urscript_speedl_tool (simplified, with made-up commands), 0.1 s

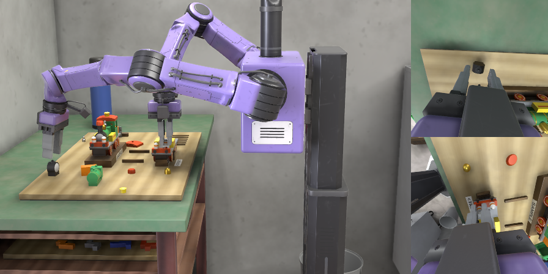R -128 430 1711, 0 100 1, -100 0 8, 12. L -454 437 1631, -16 99 4, 20 0 98, 43. Base. Camera 526, 0 24 97, 100 2 0

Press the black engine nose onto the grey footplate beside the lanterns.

right: speedl(in_tool([0.000, 0.000, 0.000, 0.00, 0.00, 0.00]), a=5)
right: rq_move(255)
left: speedl(in_tool([0.000, 0.000, 0.000, 0.00, 0.00, 0.00]), a=5)
left: rq_move(139)
set_base([0.000, 0.000, 0.00])
